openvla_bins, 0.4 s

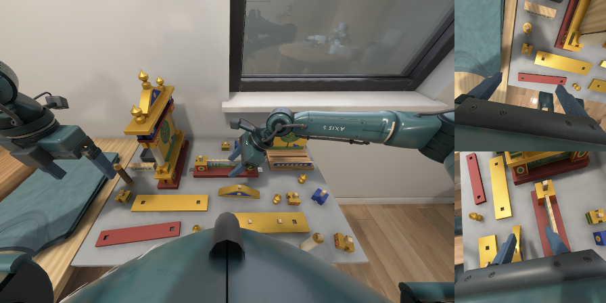R 17 47 502, -55 58 60, -1 -72 69, 59. L -330 50 350, 0 70 72, 100 0 0, 110. Base. Head 0 46. Camera 491, 0 -70 -72

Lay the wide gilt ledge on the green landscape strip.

93 174 87 128 163 95 172 128 128 128 128 128 128 255 128 128 128 128 128
